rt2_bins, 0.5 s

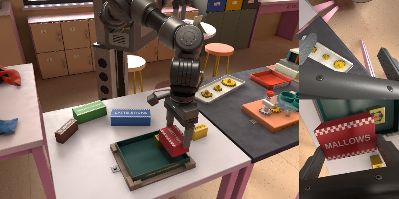R 519 -649 100, 0 0 -100, -76 66 0, 88. L 312 -54 290, 0 0 -100, 0 100 0, 110. Camera 658 -1207 575, -33 78 -53, 91 40 3

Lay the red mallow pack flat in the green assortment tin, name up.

0 128 129 118 128 128 126 56 128 128 128 128 128 128 0
